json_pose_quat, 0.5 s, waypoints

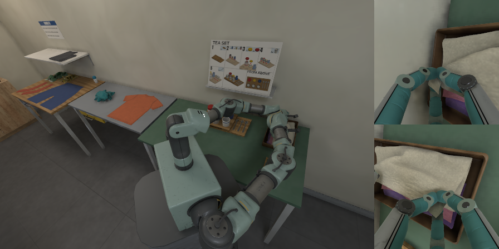R 671 175 75, 48 16 -86, -81 -30 -51, 0, tips 0 -5 148, 7 2 149, -7 6 149. L 817 303 73, 73 18 -66, -16 -89 -42, 0, tips 0 6 149, 5 -3 147, -8 -7 148. Base. Camera -16 -360 892, 16 74 -66, 94 -31 -13
{"right": {"position": [0.671, 0.175, 0.075], "rotation": [0.210, -0.791, 0.553, -0.158], "gripper": 0.000, "thumb": [0.000, -0.005, 0.148], "index": [0.007, 0.002, 0.149], "middle": [-0.007, 0.006, 0.149]}, "left": {"position": [0.817, 0.303, 0.073], "rotation": [0.167, -0.898, 0.158, -0.375], "gripper": 0.000, "thumb": [0.000, 0.006, 0.149], "index": [0.005, -0.003, 0.147], "middle": [-0.008, -0.007, 0.148]}, "base": [0.000, 0.000, 0.000]}

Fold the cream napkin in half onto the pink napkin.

{"right": {"position": [0.658, 0.191, 0.053], "rotation": [0.197, -0.817, 0.509, -0.188], "gripper": 0.009, "thumb": [0.000, 0.009, 0.140], "index": [-0.012, -0.007, 0.136], "middle": [0.012, -0.008, 0.136]}, "left": {"position": [0.806, 0.316, 0.051], "rotation": [0.182, -0.899, 0.170, -0.360], "gripper": 0.006, "thumb": [0.000, -0.010, 0.140], "index": [-0.010, 0.006, 0.137], "middle": [0.010, 0.006, 0.136]}}
